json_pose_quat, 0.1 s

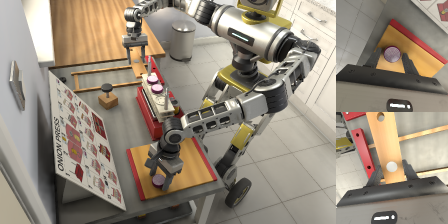R 291 -407 85, 11 23 -97, 91 -42 0, 55. L 620 130 28, 19 -1 -98, -7 -100 0, 58. Base. Camera 990 495 801, -54 -51 -67, -73 68 6
{"right": {"position": [0.291, -0.407, 0.085], "rotation": [0.069, -0.836, -0.534, -0.108], "gripper": 0.055}, "left": {"position": [0.620, 0.130, 0.028], "rotation": [0.003, 0.995, -0.036, 0.098], "gripper": 0.058}, "base": [0.000, 0.000, 0.000]}

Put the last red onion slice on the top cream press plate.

{"right": {"position": [0.291, -0.407, 0.086], "gripper": 0.050}, "left": {"position": [0.620, 0.130, 0.029], "rotation": [0.003, 0.995, -0.034, 0.098]}}
